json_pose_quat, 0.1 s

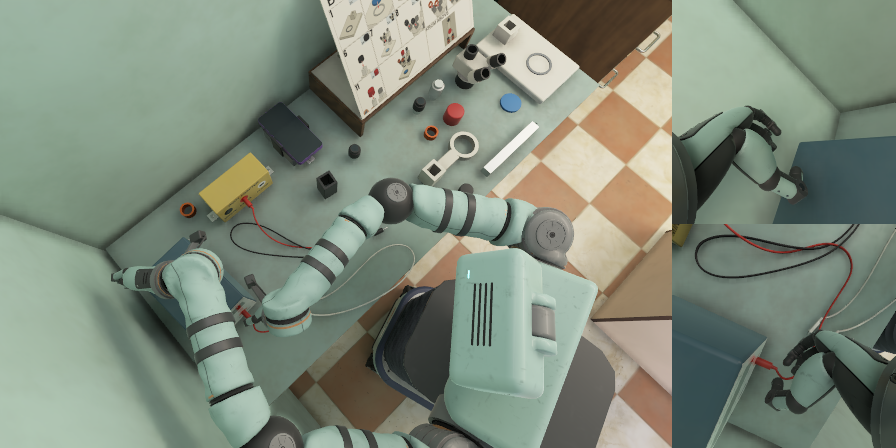R 568 196 83, 52 63 -58, -28 -52 -81, 12, tips 14 23 91, 14 57 92, 5 36 63. L 775 232 173, 25 16 -96, -81 -50 -29, 33, tips 13 -8 92, 13 -71 93, 5 -37 62. Base. Camera 413 134 940, 12 -24 -96, -87 -49 1
{"right": {"position": [0.568, 0.196, 0.083], "rotation": [0.422, -0.852, 0.253, -0.180], "gripper": 0.012, "thumb": [0.014, 0.023, 0.091], "index": [0.014, 0.057, 0.092], "middle": [0.005, 0.036, 0.063]}, "left": {"position": [0.775, 0.232, 0.173], "rotation": [0.130, -0.864, 0.482, -0.071], "gripper": 0.033, "thumb": [0.013, -0.008, 0.092], "index": [0.013, -0.071, 0.093], "middle": [0.005, -0.037, 0.062]}, "base": [0.000, 0.000, 0.000]}

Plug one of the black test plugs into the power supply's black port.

{"right": {"position": [0.562, 0.196, 0.112], "rotation": [0.421, -0.852, 0.253, -0.179], "thumb": [0.014, 0.022, 0.091], "index": [0.014, 0.057, 0.091]}, "left": {"position": [0.775, 0.233, 0.173], "gripper": 0.034}}
